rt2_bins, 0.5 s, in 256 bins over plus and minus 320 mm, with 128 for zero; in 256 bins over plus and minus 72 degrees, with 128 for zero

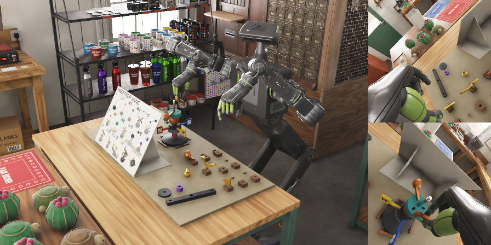R 425 -119 227, 4 -6 -100, 100 -7 4, 0, tips 15 38 124, 17 56 126, 6 45 63, -10 43 56, -22 42 51. L 483 322 315, -1 -1 -100, -99 17 0, 39, tips 15 -9 124, 15 -84 126, 6 -44 74, -10 -40 66, -21 -39 60. Base. Camera 1490 1497 1008, -50 -75 -42, -83 56 0

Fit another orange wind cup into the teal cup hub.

0 146 117 121 126 128 128 254 128 126 128 127 129 128 128 128 128 128 128 128 128 128 128 128 128 128 128 128 128 151 128 128 128 128 128 128 128 128 128 128 128 128 128 128 128 128 128 128
